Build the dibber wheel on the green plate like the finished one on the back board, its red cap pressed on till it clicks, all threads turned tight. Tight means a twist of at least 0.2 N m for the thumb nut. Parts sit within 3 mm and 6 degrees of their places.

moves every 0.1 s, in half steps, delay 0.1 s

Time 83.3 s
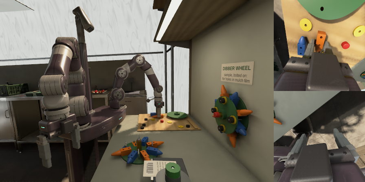C508 R437567354500600500458500409094e423470409 L540595522500600500506500400034e503480514

hold
L498500500500502498465
hold
L500498502500500500500
hold
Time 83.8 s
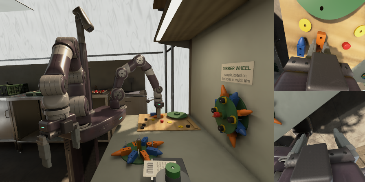C508 R437567354500600500458500409094e423470409 L540596522501600500505500400023e504481514

L500498500
hold
hold
L498482498
L496464492
L483452470500506500500
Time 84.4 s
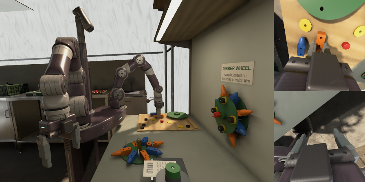C508 R437567354500600500458500409094e423470409 L540595522500600500506500400023e503480514

L469446443500514500500
L456450415500524500500
L447458397500534502500
L443468389498544502500
L441476387496550502500
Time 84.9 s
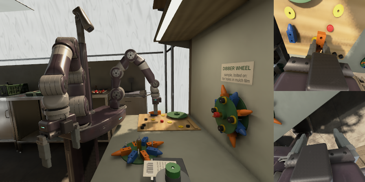C508 R436567354500600500458500409094e423470409 L532582505501600502488502401023e488471504

L441482387496552502500
L439484386498556502500
L439488384498558502500
L441492385496556502500
L441496387496556504500
